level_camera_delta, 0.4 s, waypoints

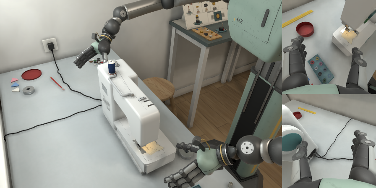R -227 588 923, -37 51 -78, -90 -1 43, 126, tips 0 -72 147, 23 74 147, 0 74 147, -23 73 146. L 122 644 438, -76 61 23, 28 0 96, 126, tips 0 75 145, 23 -74 147, 0 -74 147, -23 -74 147. Base. Camera 1553, 1 63 78, 100 -1 0

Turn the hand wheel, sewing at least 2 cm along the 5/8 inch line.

R525454507499502499500t500492496i500500500m500500500r500500500 L502500499500500500500t500500500 B500500500
